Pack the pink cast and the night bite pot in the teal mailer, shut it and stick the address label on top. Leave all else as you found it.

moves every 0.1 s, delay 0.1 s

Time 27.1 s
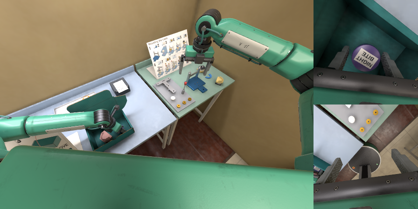C555 R543595366500600500600500492110e620555314 L439675327511598518585500447072e353587283

R499497501500502501500 L501486499
R497496502500505502500 L500475499
R495494503500507503483 L501465499500499500500
R494493504500508503500 L501456500498493500500
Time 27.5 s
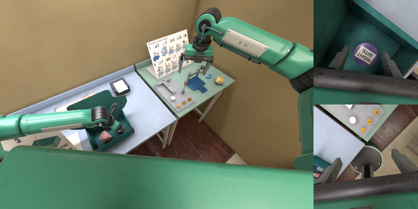C555 R542593368497600500599503485098e619554315 L439663327511598518586500449072e351583282

R494493504500509503468 L501451500497485499496
R495494504499509503500 L503449502494473498500
R495494505499509503485 L504450504492463497496
R495493505500509504500 L506449508491458497500e507491518
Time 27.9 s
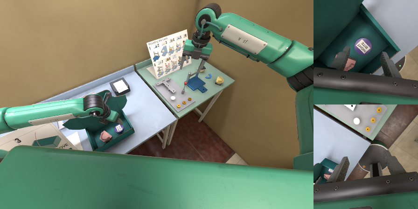C555 R539591370493600499596507473062e617554316 L440644328509599514598494482064e351578284

R494493505500509504485 L506448512491457498496e508490522
R494492506499509504500 L506446515492457499500
R492491507499509504489 L506446518493457499496
R491489509500511505500 L505448520494457500500
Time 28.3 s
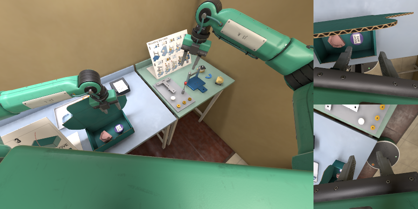C555 R535587374486599500590512459035e615554317 L442618336505600506585493552056e354573294

R490489510500513506500 L504451520495457501496
R490489509499514506500 L503457518496456501500
R490490508498514506500 L502463517497457501496
R491491507499511505500 L502468514498461501500e510483517
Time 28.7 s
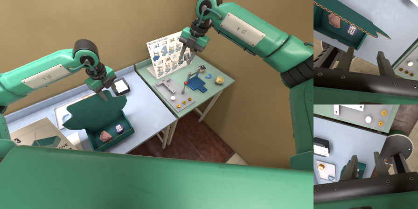C555 R531583377479598501580518443035e612553319 L443603343502600502544498590048e360570303

R493493505500508504500 L501471512498467502496e508477515
R496494503500505502500 L501477508499477501500e505480510
R498496501500502501500 L502484504500488501496e504487507
R499498500 L501492501500495501500e502493504
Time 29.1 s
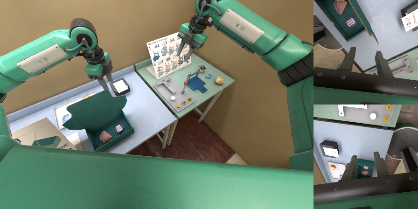C555 R529581380475597502574521436035e611553319 L443593347500600500509500600040e362562307

R500499499500500501500 L501497500500499500496
hold
L501499499500500500496
hold
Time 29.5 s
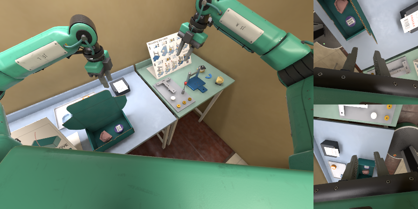C555 R529581380474597502574521436035e611553319 L443592347500600500508500600032e363561308

hold
B499495506
B496485517
B494474531
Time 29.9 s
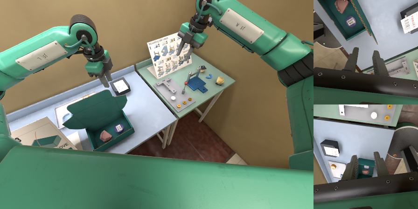C555 R529582379475597502574521436035e612553318 L444593347500600500508500600032e364561309

B492465543
B490456553
B489448561
R501499499 B489443568
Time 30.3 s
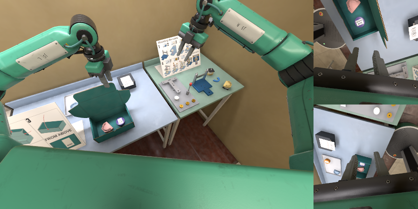C555 R530581380474597502574521436035e612553319 L444592347500600500508500600032e363561308

B488438575
B487436578
B487435578
B488437576
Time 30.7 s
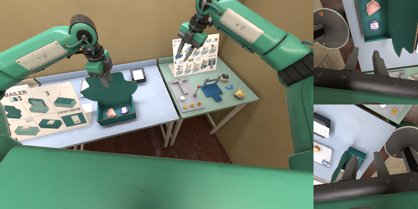C555 R529581380475597502574521436035e611553320 L443592347500600500508500600032e363561308

B489441572
L500500500 B489445567
B490451559
B491459549
